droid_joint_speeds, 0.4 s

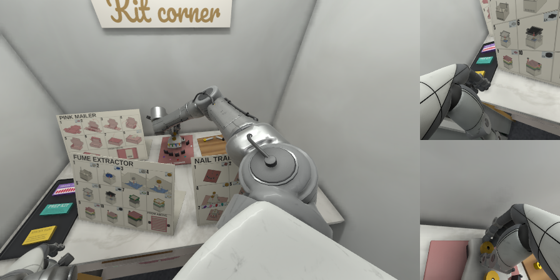R joints 71 54 -98 68 61 -71 120, 750 -513 67, 1 1 -100, 22 -98 -1, 19, tips 16 32 134, 26 67 135, 7 68 135, -11 46 60. L joints 13 9 -34 138 -9 -114 34, 469 135 132, 0 0 -100, -100 0 0, 104, tips 9 10 133, 25 -112 135, 6 -113 135, -11 -113 131. Torso joints 794. Base. Head -53 41. Camera 107 -68 661, 45 -60 -66, -79 -61 0

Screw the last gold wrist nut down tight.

[0.04, -0.40, 0.05, -0.74, 0.43, -0.41, 0.31, 0.97, -0.001, 0.003, -0.002, 0.000, 0.002, 0.002, 0.000, 0.000, 0.000, 0.000, 0.000, 0.000, 0.00, 0.00, -0.01, 0.01, -0.01, -0.01, 0.00, 0.00, 0.000, 0.000, 0.000, 0.000, 0.000, 0.000, 0.000, 0.000, 0.000, 0.000, 0.000, 0.000, -0.002, 0.000, 0.000, -0.002, 0.00, 0.00]
